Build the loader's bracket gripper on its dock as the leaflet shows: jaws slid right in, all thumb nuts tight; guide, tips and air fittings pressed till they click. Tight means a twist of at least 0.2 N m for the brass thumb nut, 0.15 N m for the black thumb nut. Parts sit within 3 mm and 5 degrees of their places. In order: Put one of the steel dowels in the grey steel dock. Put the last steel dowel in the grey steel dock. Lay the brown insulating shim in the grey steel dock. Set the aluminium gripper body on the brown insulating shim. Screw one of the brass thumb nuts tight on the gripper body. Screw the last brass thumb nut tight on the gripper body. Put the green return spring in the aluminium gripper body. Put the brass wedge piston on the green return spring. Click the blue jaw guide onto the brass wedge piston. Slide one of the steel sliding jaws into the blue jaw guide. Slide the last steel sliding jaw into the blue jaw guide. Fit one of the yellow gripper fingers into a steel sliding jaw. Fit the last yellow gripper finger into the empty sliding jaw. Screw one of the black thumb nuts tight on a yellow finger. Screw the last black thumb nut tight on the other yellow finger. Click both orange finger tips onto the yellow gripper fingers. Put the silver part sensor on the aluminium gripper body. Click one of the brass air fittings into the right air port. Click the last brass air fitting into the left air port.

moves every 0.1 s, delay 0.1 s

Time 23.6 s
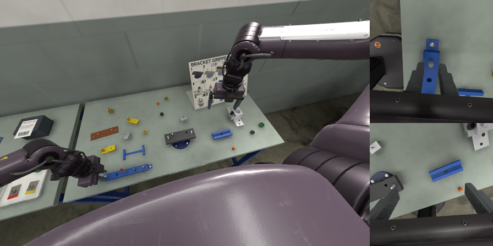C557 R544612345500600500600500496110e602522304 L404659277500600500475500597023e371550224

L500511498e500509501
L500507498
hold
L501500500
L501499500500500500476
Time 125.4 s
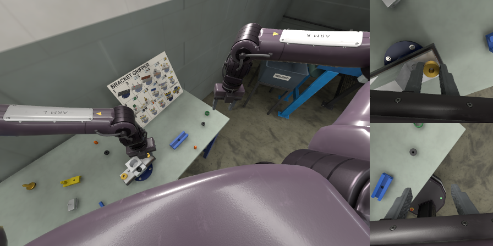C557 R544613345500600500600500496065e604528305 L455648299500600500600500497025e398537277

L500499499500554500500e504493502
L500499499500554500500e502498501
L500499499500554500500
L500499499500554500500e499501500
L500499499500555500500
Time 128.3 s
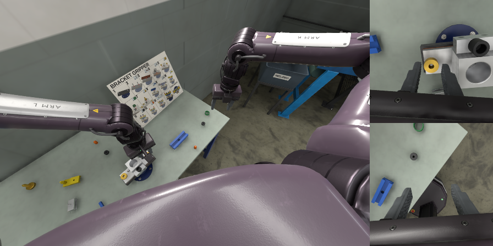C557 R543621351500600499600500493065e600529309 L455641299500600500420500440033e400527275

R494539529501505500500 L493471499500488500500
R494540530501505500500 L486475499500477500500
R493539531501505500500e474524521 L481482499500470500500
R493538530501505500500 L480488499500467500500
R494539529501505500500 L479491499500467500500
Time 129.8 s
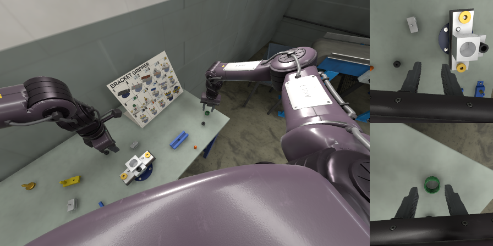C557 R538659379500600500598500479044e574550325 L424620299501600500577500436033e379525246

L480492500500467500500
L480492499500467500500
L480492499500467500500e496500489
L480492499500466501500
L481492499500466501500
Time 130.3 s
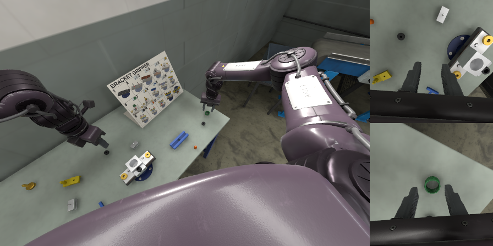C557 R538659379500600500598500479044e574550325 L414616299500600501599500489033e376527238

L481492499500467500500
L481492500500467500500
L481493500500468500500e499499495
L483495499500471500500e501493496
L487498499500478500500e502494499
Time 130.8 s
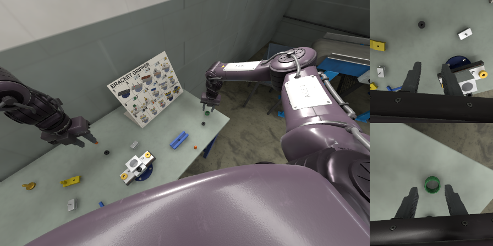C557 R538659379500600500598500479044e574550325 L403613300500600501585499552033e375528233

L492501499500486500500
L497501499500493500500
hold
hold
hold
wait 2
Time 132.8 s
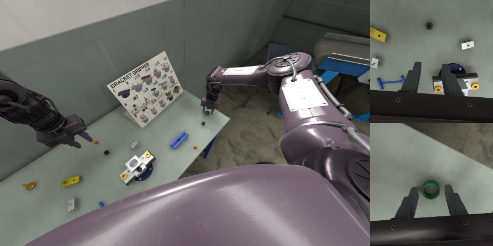C557 R538665378500600501598501478044e573553325 L401613300501600500580499560033e375528232

hold
R501499499500500500460
R501499499500500500460
R500499499500500500460
hold
R500499499500500500470
hold
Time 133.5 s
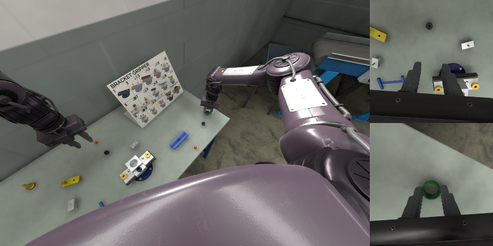C557 R538665379500600500598501478029e573553325 L401613300501600500580499560033e375528232

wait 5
R501498498
R501495498
R498486496
R494477492
R485473482500502500500
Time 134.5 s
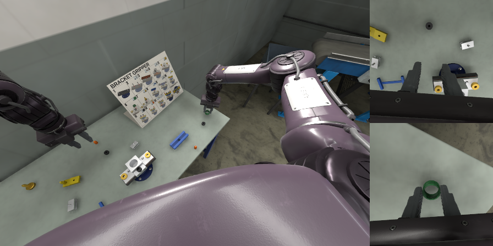C557 R536658376499600501598501478029e576550325 L401613300501600500580499560033e375528232

R475473472500503500500e503484499 Le501498503
R470476467499503500500
R467479465499503500500
R466481465500503500500
R467481465500503500500
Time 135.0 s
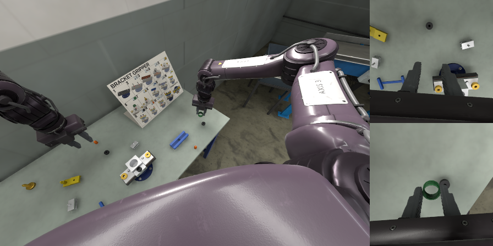C557 R521647360500600501596501473029e577543324 L401613300501600500580499560033e375527232

R468481465499503500500
R468481465499503500500
R467480464500503500500e480493505
R467480464500503500500e477492505
R467481465500503500500e474486504
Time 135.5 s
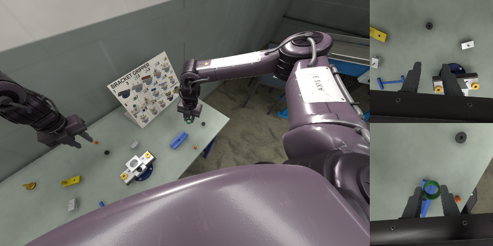C557 R502637341500600501594501467029e570540326 L401614300501600500580499560033e375528233

R468481465499503500500e470482502
R469482466499503500500e468479500
R472484469500503500500e470481499
R480491477
R487498485500501501500
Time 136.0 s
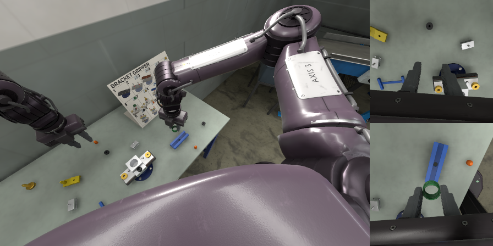C557 R486628324500600501593500462029e555530327 L402613300501600500580499560033e375527233

R495501493
R500500498
hold
hold
hold
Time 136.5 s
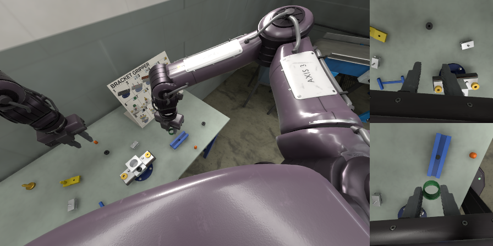C557 R484628322499600501592501461029e553531326 L401613300501600500580499560033e375527233

hold
hold
R502500501
hold
R502499499
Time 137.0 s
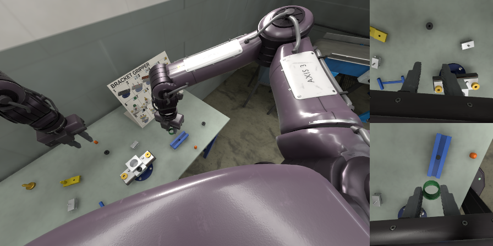C557 R485628323500600501592501461029e553531327 L401613300501600500580499560033e375527233

hold
hold
B498503503
B492513511
B483526522
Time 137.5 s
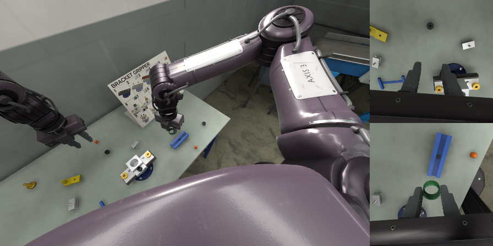C558 R484628322499600500592501461029e553531325 L401613299500600500580500560033e374527233

B476536531
B471543537
B470545539
R501500500 B472542536
B478534529
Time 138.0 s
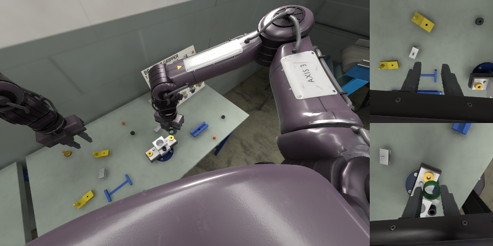C557 R485628323500600501592500462029e555531328 L402613300501600501580499560033e377528234

B485522520
B494509509
hold
hold
hold
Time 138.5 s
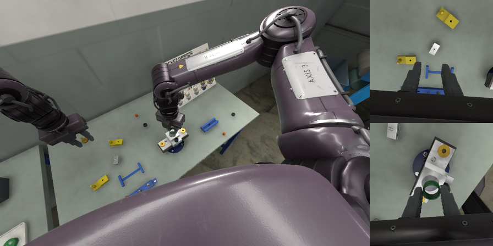C557 R485628323499600500592501461029e554531326 L402613300500600500580500560033e375527233

hold
hold
hold
hold
hold
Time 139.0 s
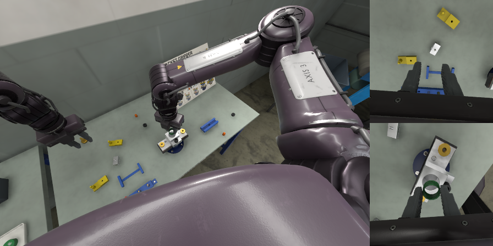C557 R485628323500600501592501462029e554531327 L402613300501600500580499560033e376527233

hold
R500502497
R498504495
R499504496
R501504498499500500500
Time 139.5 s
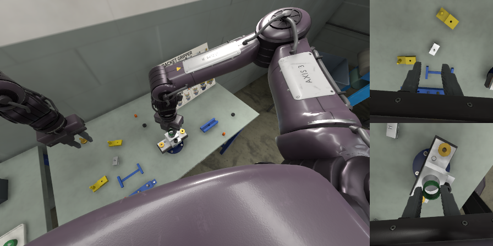C557 R484630322500600501592501462029e553532327 L402613300501600500580499560033e375527233

hold
R502500500
hold
hold
hold
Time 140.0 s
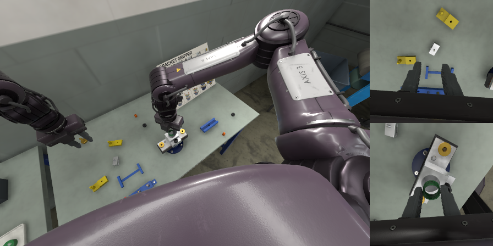C557 R484630322500600500592500462029e552532327 L401613300501600500580499560033e375527233

hold
R501505501501500500500
R501510502
R501509501
R501506500
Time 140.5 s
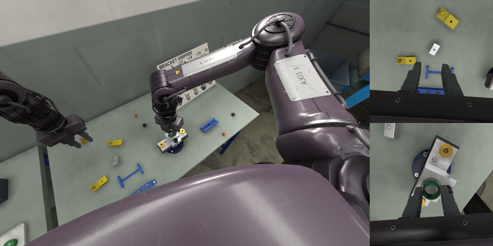C557 R484634322500600501592500461029e552534327 L402613300501600500580499560033e375527233

R501507499
R501507499
R501504499
hold
hold
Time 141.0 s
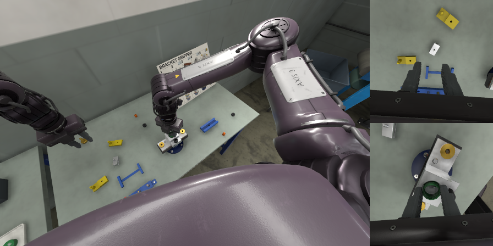C557 R484636322500600501592501462029e551536327 L402613300501600500580499560033e375527233

hold
R502500499500500500510
hold
hold
R501499500
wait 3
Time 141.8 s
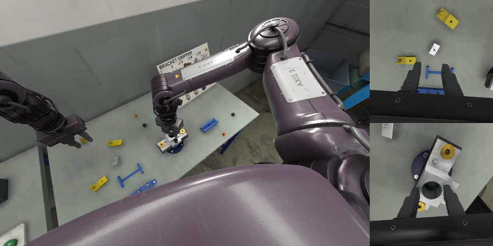C557 R484636323500600501592500462039e551536327 L402613300501600500580499560033e375527233

hold
R508490501 L493506503
R516480504 L483513509500500500493
R529478510 L475520514
R542480515e541487493 L468525518
R549482517e545487489 L465527519
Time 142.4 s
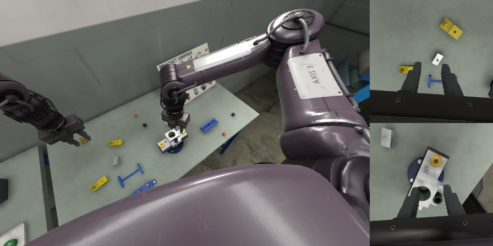C557 R499627328500600501592501462039e565530326 L388623307501600500580499560026e376530237

R550482517 L464527520
R550482517 L463528520e504517524
R550482517500500499500 L462528520501500501500e505522526
R549483517e536492479 L462529519e508522528
R549483517e532491477 L463528520e511525531
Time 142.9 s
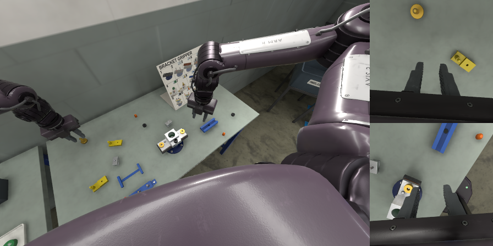C557 R523618337500600501592500462039e590526315 L369638317501600500580500560026e378539249

R547483517e529496478 L464527520e515528534
R544485516e525501481 L466527518
R534492511 L474523515
R522499507 L482518511
R511501503 L491511505
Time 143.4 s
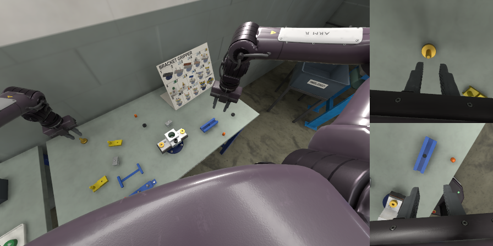C557 R543612345500600501592501462039e603527305 L352652326501600500580499560026e387552266

L498505500e507513508
hold
R500499498
hold
hold
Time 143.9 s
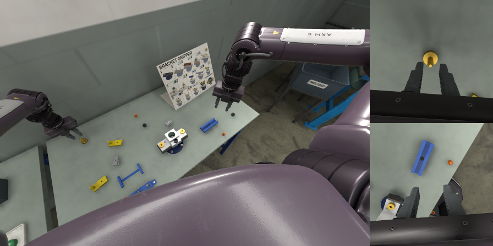C557 R544613345500600501592500462039e604527305 L352653327500600500580500560026e388555266

hold
hold
R500499499
L501498497
R500499499
hold
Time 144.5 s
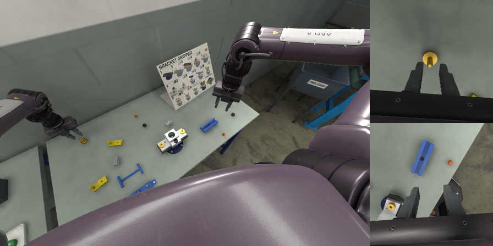C557 R544613345500600501592500462039e604527305 L352653327500600500580500560026e387554266

hold
L501506496
L502513495500500501500
L502516496
L501514497
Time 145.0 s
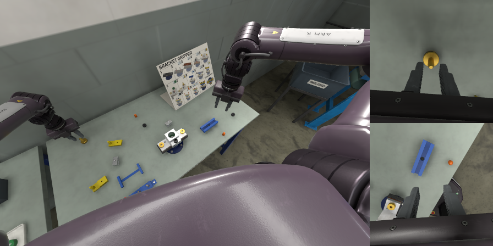C557 R543613345500600501592500462039e603527305 L352658326500600500580500560026e388557266

L501509498
L501504499500500500500
L501501498
hold
L501499498500500500474
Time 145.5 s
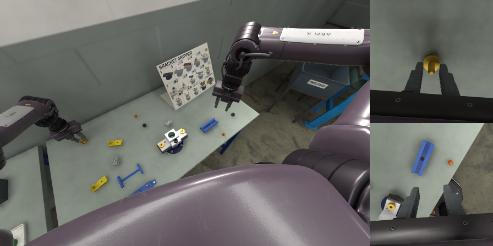C557 R543613345500600501592500462039e603527305 L352661326500600500580500560026e389559267

hold
hold
hold
hold
hold
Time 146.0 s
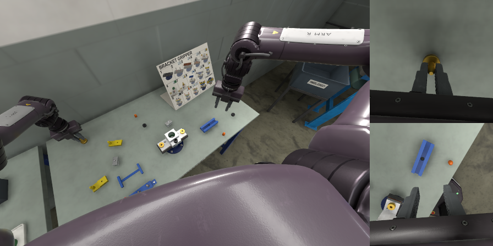C557 R543613345500600501592500462039e603527305 L351661326500600500580500560011e390560268

hold
hold
L505487497
L511477497
L525474497
L540476496
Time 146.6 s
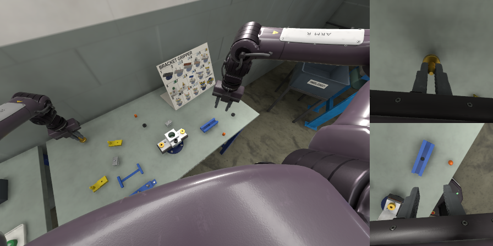C557 R544613345500600501592500462039e604527305 L357654325500600500580500560011e384553262

L548480497
R501500499 L551485497
L552487497
L552486497
L552486498e503494505
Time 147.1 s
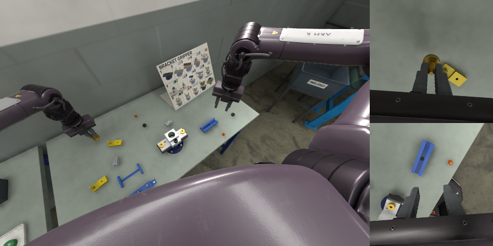C557 R543613345500600501592500462039e603527305 L384645324499600500580501560011e380548256

L552487497e504493508
L552487497
L552487498e509492515
L552487497e513487518
L551486497e516484520
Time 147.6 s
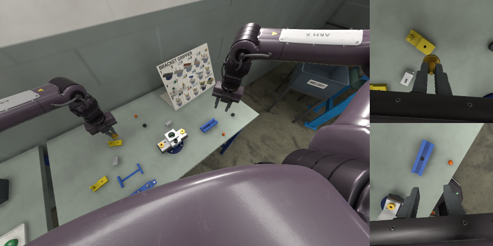C557 R543613345500600501592500462039e603527305 L413638324499600500580500560011e384542261

L551487497e517488521
L552486498e520489523
L552487497e524485524
L551487497e527487524
L550487497e526492522
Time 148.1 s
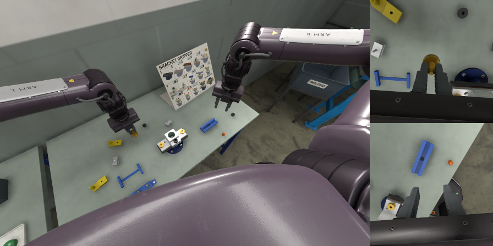C557 R543613345500600501592500462039e603527305 L442631323499600500580501560011e395535273

L550487497e531487522
L551488497e535486522
L551489496
L551492497
L548496497e537497517
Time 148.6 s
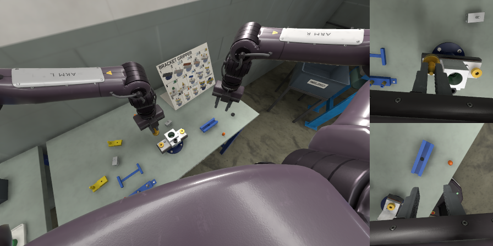C557 R543613345500600501592500462039e603527305 L473626322499600500580501560011e412530285

L539500497e535494513
L527502498e526497509
L514503498e513501505
L503503498
hold
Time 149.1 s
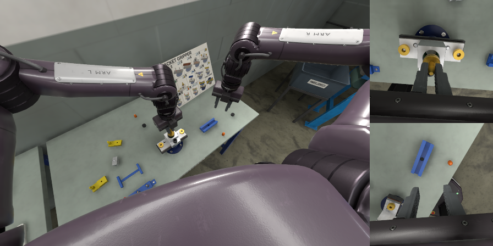C557 R543613345500600501592500462039e602527305 L483628322500600500580501560011e423529289

hold
L499499499
hold
hold
hold
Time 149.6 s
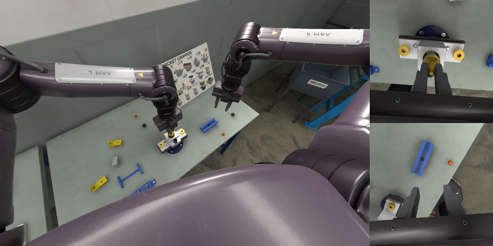C557 R543613345500600501592500462039e602527305 L483628322500600500580500560011e423529289

L498499499
L497499499
hold
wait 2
L500503498
L501507498
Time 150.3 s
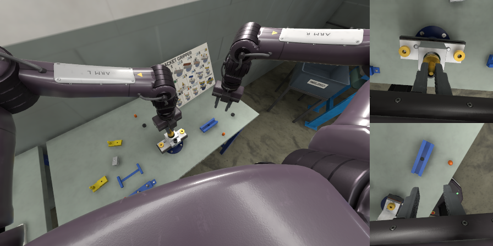C557 R543613345500600501592500462039e603527305 L483628322500600500580500560011e423530289

L500507499
L499505499
L499505498
L500506498
L500508499
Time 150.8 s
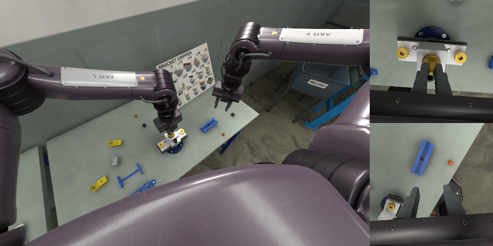C557 R543613345500600501592500462039e603527305 L483632322500600500580500560011e424532289

L499510499
L499510498
L499508498
L499504499
hold
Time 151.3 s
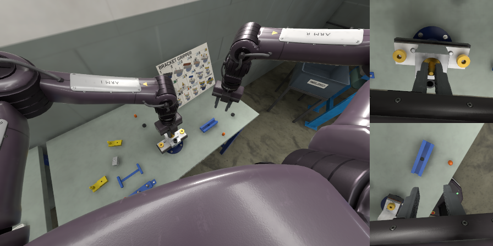C557 R543613345500600501592500462039e603527305 L483637322500600500580500560011e424535290

hold
L499501499500500500510
hold
hold
hold
hold
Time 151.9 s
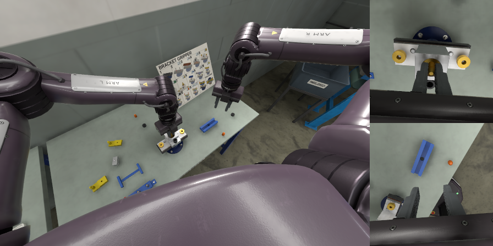C557 R543613345500600501592500462039e602527305 L483637322500600500580500560021e424535290

hold
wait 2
R498510500500504500500 L500490498
R497522503500508500515 L498479498
R495534506500512500500 L487474496
R494543507500515500500 L474476492
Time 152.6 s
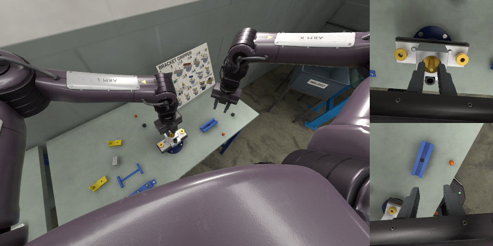C557 R542620347500600500589500454039e600530308 L482631322500600500580500560021e421531288

R493548508501516500500 L461482489e468485482
R493550508501517500500 L453487487e464487478
R494549508501517500500e484525516 L452489486
R494547508501516500500 L453490486
R496538506500513501500 L453491486500499500500
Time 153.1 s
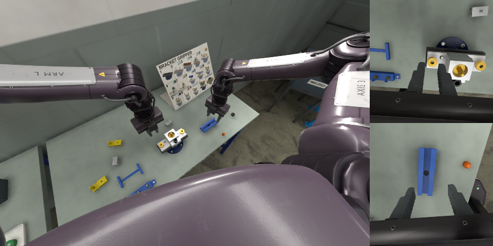C557 R539647352501600500570500429054e592541317 L460623316500600500580500560021e401524275

R497527503501508501500 L452490486
R498515500501504500500 L451490485
R499506499 L451490485e474496465
L452490486e477497465
L452490487e479500465
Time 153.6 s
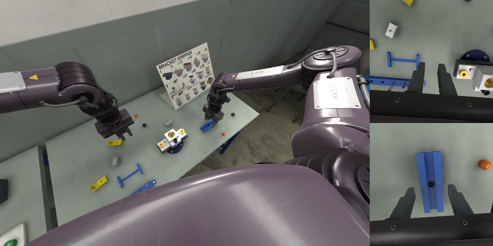C557 R538658353500600500562500421054e589546319 L430617308500600500579499561021e384523255

L452491486e482503465
L453491486e485504467
L456491487
L459493489
L470498491
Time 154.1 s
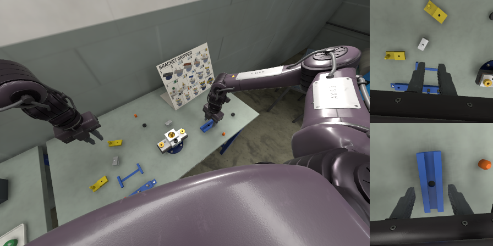C557 R538658354500600501562500421054e589546319 L405613301500600500579499561021e376526235

L482502494
L491501497
L498500499
hold
hold
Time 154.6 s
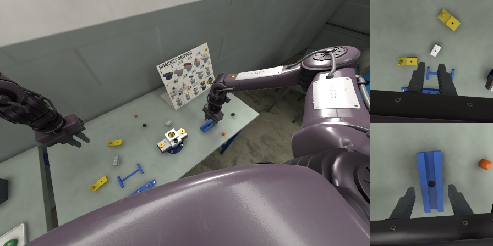C557 R538658353500600500562500421054e589546319 L400613300500600500579500561021e375528232

hold
hold
L502499499
hold
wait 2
R501506499
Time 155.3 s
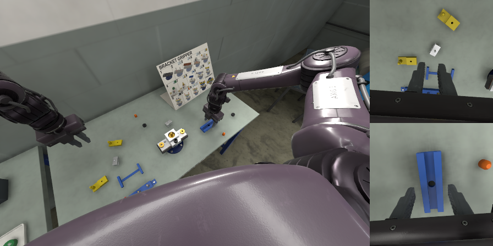C557 R538658354500600501562500421054e589546319 L400613300500600500579500561021e375527233

R502513499
R502515499
R501514499e497514501
R500509499e499512500
R500504499
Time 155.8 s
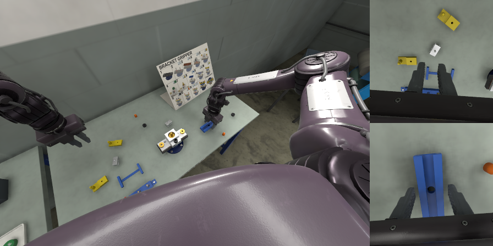C557 R539666353501600500562500421054e588551319 L400614300500600500579500561021e375527233

R500501500
hold
hold
R500499499500500501460
R500499499500500501460
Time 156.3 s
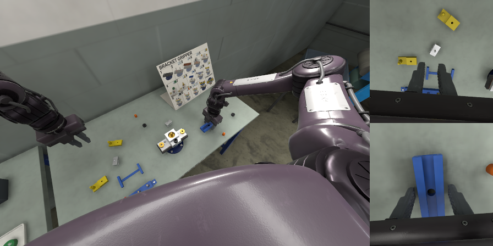C557 R539666354500600500562501421054e589552319 L400613300500600500579500561021e375527233

R500499499500500500460
hold
R501499499500500500460
R501499499500500500490
R501499499500500500490
